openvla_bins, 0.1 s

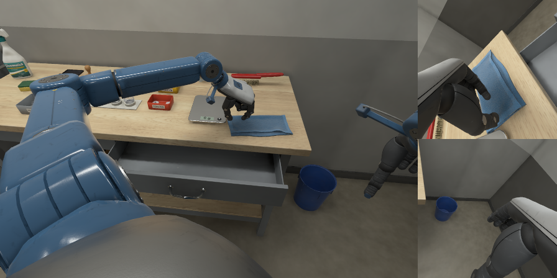R 458 94 584, 0 75 66, 79 -41 46, 136, tips 21 -16 175, 30 148 177, 6 149 178, -18 150 173, -40 147 146. L 119 -93 947, 0 55 84, -100 3 -2, 19, tips 21 -38 177, 21 -95 178, 9 -62 105, -14 -57 93, -31 -55 85. Camera 1498, 0 -75 -67

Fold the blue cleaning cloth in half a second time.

128 128 128 128 128 128 255 128 128 128 128 128 128 128 128 128 128 128 128 128 128 128 128 133 132 128 128 128 35 128 128 128 128 128 128 128 128 128 128 128 128 128 128 128
